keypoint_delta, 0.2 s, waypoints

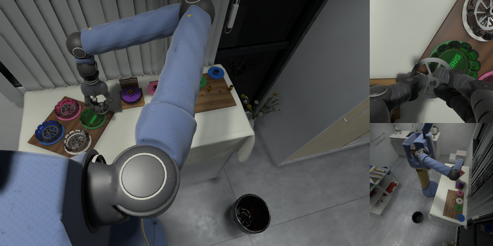R -359 891 615, -6 100 -2, -98 -7 -19, 10, tips 0 -18 177, 15 14 178, -15 15 178. Base. Camera 1908, 6 86 51, 100 -7 0

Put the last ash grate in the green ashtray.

R459499491489500498508501502t500509497i500492497m500493498 B500500500
